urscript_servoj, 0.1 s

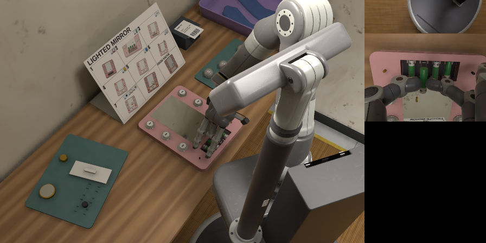R joints 22 19 31 143 -27 25 -103, 375 52 66, -2 4 -100, -55 84 4, 6, tips 0 -19 158, 30 106 171, 0 11 160, -30 102 173. Torso joints 734. Base. Camera -357 430 1270, 55 -18 -81, -31 -95 0
servoj([0.3772, 0.3400, 0.5331, 2.4978, -0.4710, 0.4408, -1.7961])
rq_move(245)
set_thumb([0.000, -0.019, 0.158])
set_index([0.030, 0.106, 0.171])
set_middle([0.000, 0.011, 0.160])
set_ring([-0.030, 0.102, 0.173])
set_torso([0.734])
set_base([0.000, 0.000, 0.0000])

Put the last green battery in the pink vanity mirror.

servoj([0.3016, 0.3974, 0.4520, 2.5053, -0.5285, 0.3490, -1.6982])
rq_move(255)
set_thumb([0.000, -0.016, 0.156])
set_index([0.030, 0.114, 0.166])
set_middle([0.000, 0.007, 0.158])
set_ring([-0.030, 0.108, 0.170])
